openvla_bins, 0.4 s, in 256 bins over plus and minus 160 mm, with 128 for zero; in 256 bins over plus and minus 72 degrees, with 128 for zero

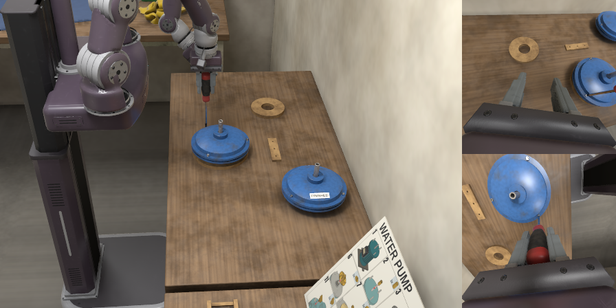R -80 -208 1709, -3 80 60, -100 2 -7, 31. L -55 -292 1867, 68 67 28, -26 59 -77, 48. Base. Camera 1080, 2 -79 -61

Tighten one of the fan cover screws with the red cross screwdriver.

131 128 128 131 56 73 4 128 128 128 128 128 128 131 128 128 128
